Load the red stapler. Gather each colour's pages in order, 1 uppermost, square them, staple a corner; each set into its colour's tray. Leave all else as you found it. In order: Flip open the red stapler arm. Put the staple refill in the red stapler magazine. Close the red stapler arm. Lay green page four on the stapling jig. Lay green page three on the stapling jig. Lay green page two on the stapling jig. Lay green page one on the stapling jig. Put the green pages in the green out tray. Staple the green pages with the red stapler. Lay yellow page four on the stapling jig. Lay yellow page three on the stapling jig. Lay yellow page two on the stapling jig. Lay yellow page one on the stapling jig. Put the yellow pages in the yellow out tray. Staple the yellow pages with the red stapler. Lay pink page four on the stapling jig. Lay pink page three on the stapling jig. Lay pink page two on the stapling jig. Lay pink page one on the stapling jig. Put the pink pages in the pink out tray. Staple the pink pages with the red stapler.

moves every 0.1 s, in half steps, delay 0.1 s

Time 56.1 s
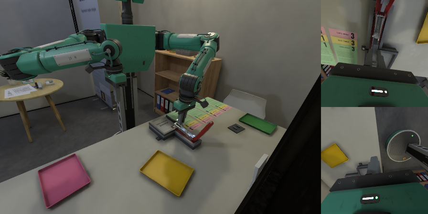C529 R457576396500600500437500578000e366540397 L532608402494600508423500437012e574520477

L499498503
L499500503
L501512502
L504524502
L504522502e493514492
L501512502e494508494
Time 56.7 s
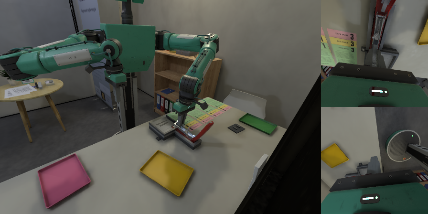C529 R457576396500600500437500578000e366540397 L532611402494600508423500437012e574522476

L499504503e495504496
hold
hold
hold
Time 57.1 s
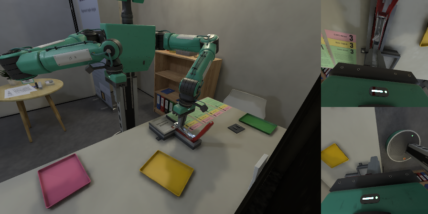C529 R457576396500600500437500578000e366539397 L532613402494600508423500437012e574522476

hold
hold
L501498502
hold
L502500503
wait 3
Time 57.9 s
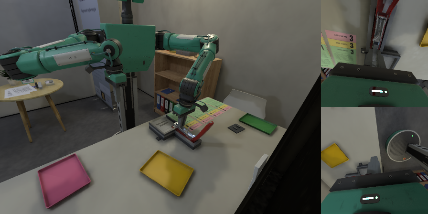C529 R457576396500600500437500578000e366539397 L533613402494600508423500437012e574522476

L499500503
L498502504
L499504505
hold
L499502503
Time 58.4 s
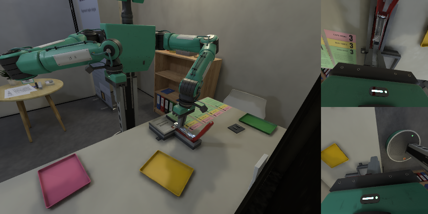C529 R457576396500600500437500578000e366539397 L532614402494600508423500437012e574523476

L498502501
hold
L500500504
L500500504
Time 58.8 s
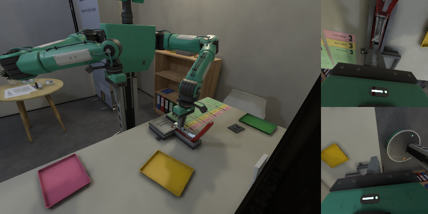C529 R457576396500600500437500578000e366539397 L532615402494600508423500437012e573523476

hold
hold
hold
L499498503
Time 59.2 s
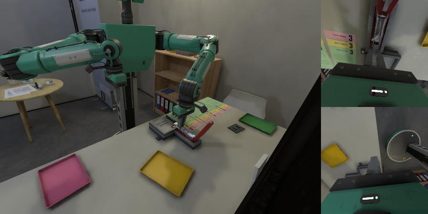C529 R457576396500600500437500578000e366539397 L532615402494600508423500437012e574523476

hold
L501498502500500500518
hold
hold
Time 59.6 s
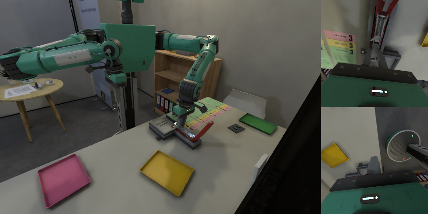C529 R457576396500600500437500578000e366539397 L532615402494600508423500437029e573523476

hold
L499496503
L499488503
L501478502500502500506
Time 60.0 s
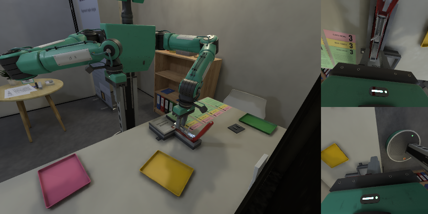C529 R457576396500600500437500578000e366539397 L532614402494600508423500437030e573523476

L500462504
L499452505
L499466505
hold
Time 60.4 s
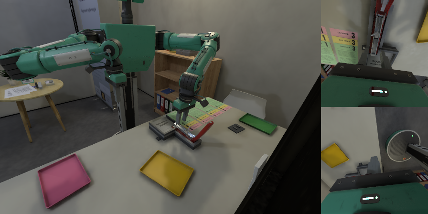C529 R457576396500600500437500578000e366539397 L532606403494600508422500437036e575519477

hold
hold
hold
hold
L509478492489500493464
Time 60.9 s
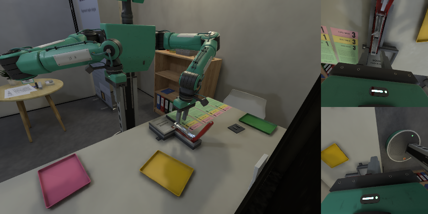C529 R457576396500600500437500578000e366539397 L532606403494600508422501437036e575519477

L521454476478500482500e499454505
L535426461468500472500e494430506
L549406444458500467500
L560406428457500465500
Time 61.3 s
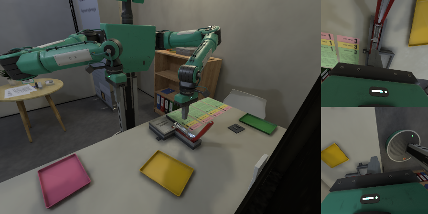C529 R457576396500600500437500578000e366539397 L537597397507600493422501437000e575509479

L569420419460498467500
L575450413470500476500e479488484
L576482412481500483500e475514473
L568520422491500492500e475546464
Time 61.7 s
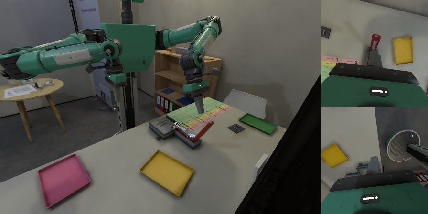C529 R457576396500600500437500578000e366539397 L553580377530588464422500437000e571501477

L555554436496500498500e474566462
L537562460e477560467
L515548487e486542480
L482506524504500502500
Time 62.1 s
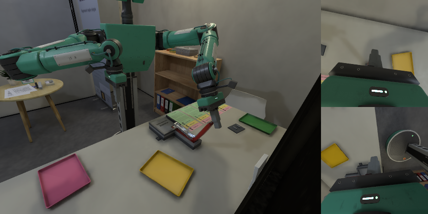C529 R457576395500600500437500578000e366539397 L563589364532587462422500437000e567510472

L458470556509500508500
L448460569515500514500
L443474574523500519500e514480517
L441494573527500523500e509490511
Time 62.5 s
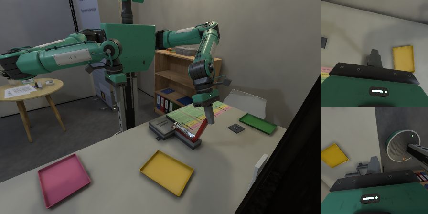C529 R457576396500600500437500578000e366539397 L556586373527590467422500437000e571507476

L443508570527500523500
L445522569529500522500
L450532566526500522500
L455542558523500519500
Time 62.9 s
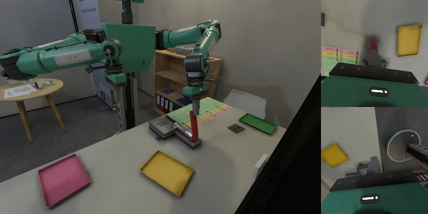C529 R457576396500600500437500578000e366539397 L544587388512598486422500437000e573506478

L462546550518500515500e501530495
L468548541512500509500e500524496
L473548534
L479550528
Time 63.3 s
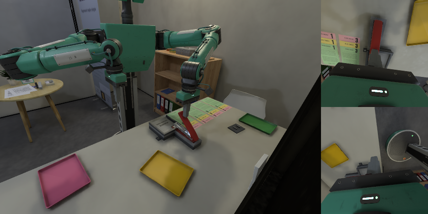C529 R457576396500600500437500578000e366539397 L535597399501600500422500437000e575512478

L482552524
L484562521
L491544512
L494526510
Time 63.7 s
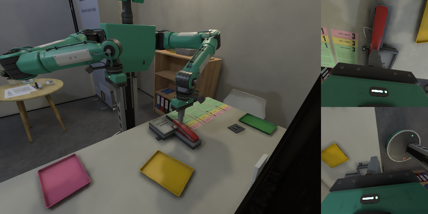C529 R457576396500600500437500578000e366539397 L531609404500600500422501437000e575517478

Le495500496
hold
hold
hold
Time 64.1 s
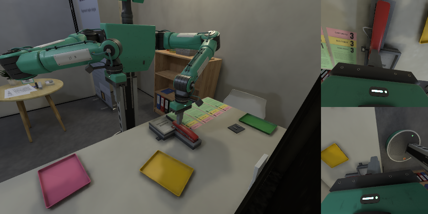C529 R457576396500600500437500578000e366539397 L531612404501600500422500437000e575518477

L501480502
L501460502
L499452503
L499452503
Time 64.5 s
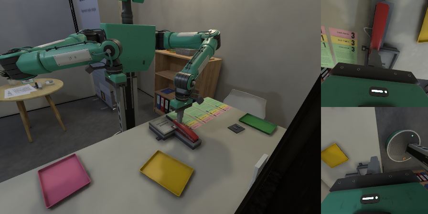C529 R457576396500600500437500578000e366539397 L531608404501600500422501437000e575516478

L500470504
L501490502
hold
L501498502
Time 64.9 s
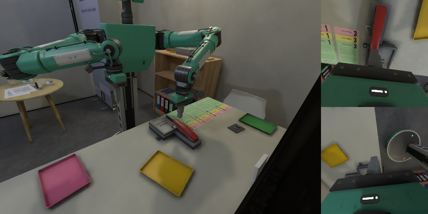C529 R457576396500600500437500578000e366539397 L531602404501600500422501437000e576513479

B499500501
B491502511
B478505529
B465508545
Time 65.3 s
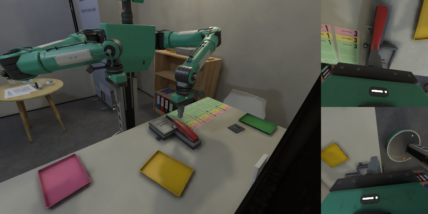C529 R458576396500600500436500577000e367539397 L532602406501600501423501436000e576513482

B459509551
B459509550
B469507539
B485504519
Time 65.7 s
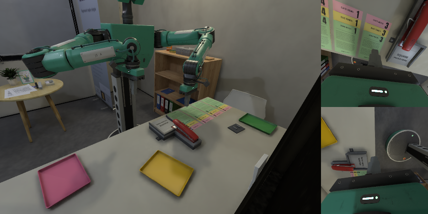C529 R474575419500600499425501566000e383539404 L545601439500600500434500425000e578513519

hold
hold
hold
hold
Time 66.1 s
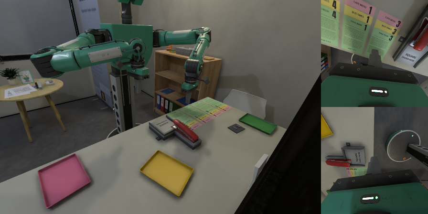C529 R477577421500600500423500564000e387539406 L547602444500600501436501423000e577514527

hold
hold
hold
hold
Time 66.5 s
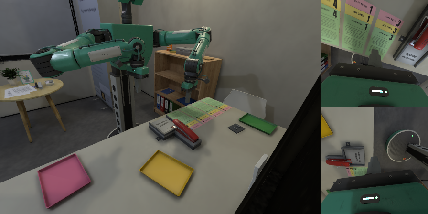C529 R476576423500600500423501564000e387539406 L547601445501600500436500423000e577513527

hold
R489498485500504500500 L502500515499510494540
R477498460500508500500 L506502531499520487540
R463498431500512500500 L510506545499532475540
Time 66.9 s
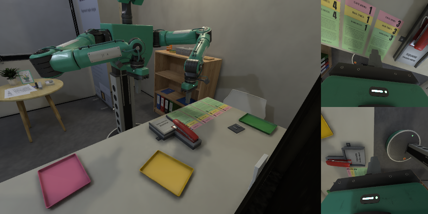C529 R475576419500600500425500566000e384539406 L548602447504600500432502427010e578512528

R453500407500514500500 L514510557500544468540
R446500395500518500500 L515510563501552465540e501464513
R449500400498518501500 L516510564501552462530e500464512
R460500422498514501500 L516510567500552461500e505478516
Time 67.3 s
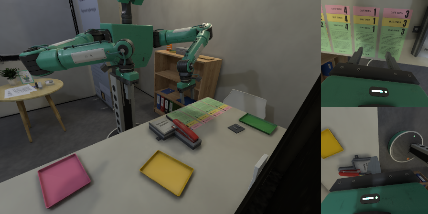C529 R466576401500600501432500573000e375538408 L550604457523597495416518449080e579506531

R475500452500508500500 L516508564500552463500e519510528
R490498478 L516508564501552462500e529536539
L516510564501552462500e533544546
R500496504498500501500 L514510561500552463500e532554551
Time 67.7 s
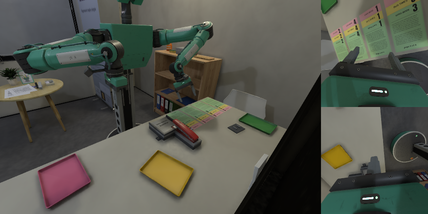C529 R459577388500600501437500578000e370537409 L554606471546587481411544486090e583507538

L512508560500552463500e535564565
R499498503 L510506561500552463500e532568576
L510506561499554462500e532568592
Re506502499 L509506560499552462500e527566602
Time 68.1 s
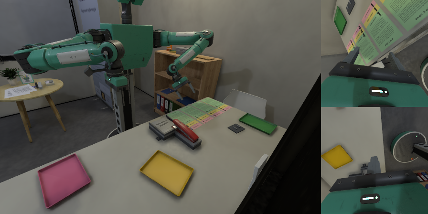C529 R459576388500600500437500578000e370537409 L557608484556572460428567519090e590519552

L510508557498548464500e520556611
L510512545499540470500e510548602
L513518531500530479500e504532583
L516522516498516489500e498530557
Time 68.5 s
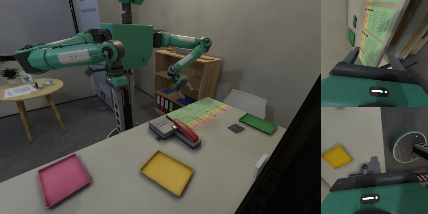C529 R459576389500600500437500578000e370537409 L559611496555558439458582540090e595532575

L518526503498504497500e496534537
L521528497e496534533
L522528499e493532527
L522526501500500500500e494526526
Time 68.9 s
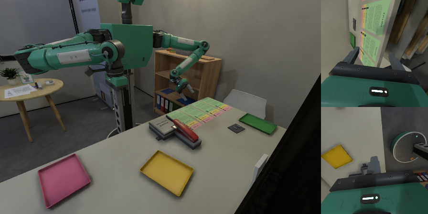C529 R459576388500600500437500578000e370537409 L563617497553555435466584542090e594539586

L521526500e493528525
L521528500e492528523
L521528500
L521526500
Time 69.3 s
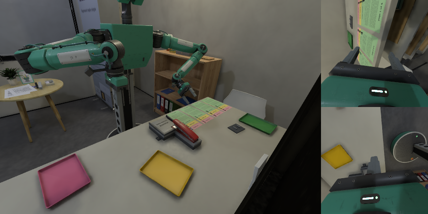C529 R459576389500600500437500578000e370537409 L568623497553555435465584542090e593545592

L518524499
L513520499
L509512499
L505504501
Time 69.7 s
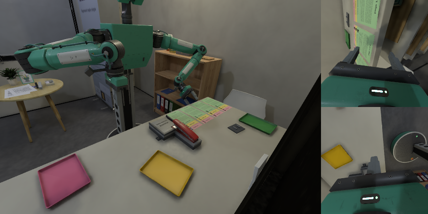C529 R459576388500600500437500578000e370537409 L572629497553555435465584542090e593547592

L501500502
hold
hold
hold
L511518487
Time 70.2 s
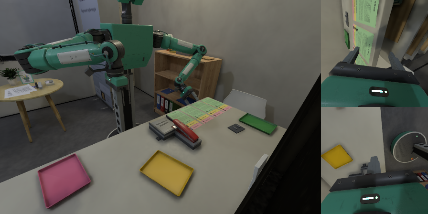C529 R459576389500600500437500578000e370537409 L573630497553555435465584542090e592547592

L520536475
L514536480
L501528497
L485514518e498508497
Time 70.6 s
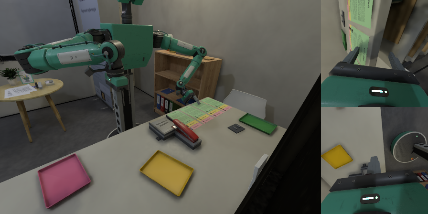C529 R459576388500600500437500578000e370537409 L576637492553554435466584542091e592551588

L471504538e499504510
L466504545e498506520
L467504542e497508518
L479504528e498504508
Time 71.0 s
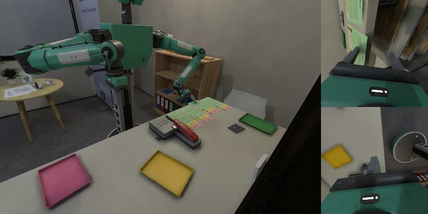C529 R459576389500600500437500578000e370537409 L570637499553554434466584542091e591552591

L492502514
L497488506
L498472504499500498500
L502462499485500486500
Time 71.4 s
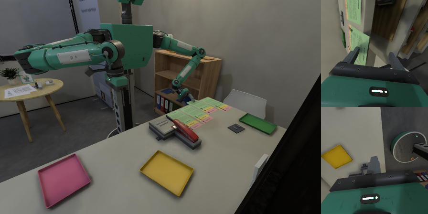C529 R459576388500600500437500578000e370537409 L569635502553554435466584542090e591552593

L503462498469500474460
L504468495462500471460e492532493
L505474493466500473460e492530482
L504484495478500482460
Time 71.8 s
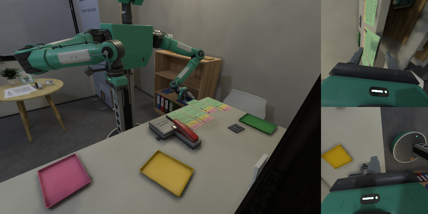C529 R459576389500600500437500578000e370537409 L570628500560528425482596522057e590556594

L500492500491500492460
L498494501495500496471
L499494503496500498500
hold
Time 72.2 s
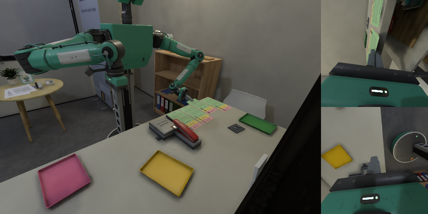C529 R459576389500600500437500578000e370537409 L570626500562518424489598514002e589559592

hold
hold
L498482501
L497462502
L490434499
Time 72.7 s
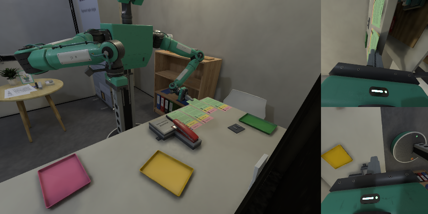C529 R459576388500600500437500578000e370537409 L570625500562517423489598513002e589558593

L479416491499500498500e510468506
L455424470e508488465
L431444448e500518424
L407462427e488546387
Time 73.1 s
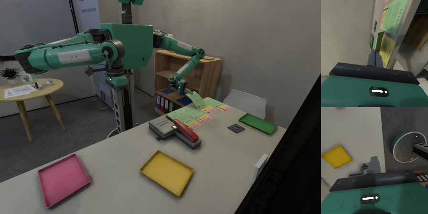C529 R459576389500600500437500578000e370537409 L563608495562517423489598513002e591555587

L396476419e474558367
L390480418e461558361
L391480419e447554364
L390482418e436548368
